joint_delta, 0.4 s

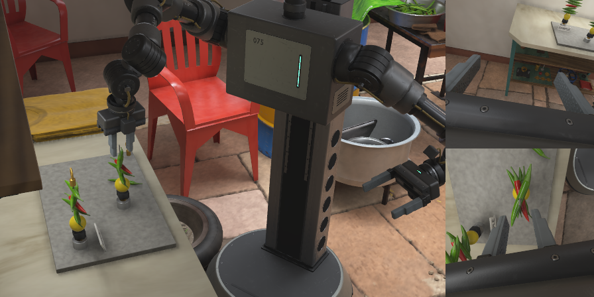R joints 122 0 -137 68 -68 45 80, 615 -161 211, -5 -13 -99, -94 33 1, 34. L joints -32 50 60 128 -59 14 -113, 397 459 195, 80 -52 -30, -55 -83 -4, 110. Torso joints 674. Camera 1588 829 1040, -70 -49 -52, -58 81 2

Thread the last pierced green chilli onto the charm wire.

R514497517546500454362500 L500501500500500500501500
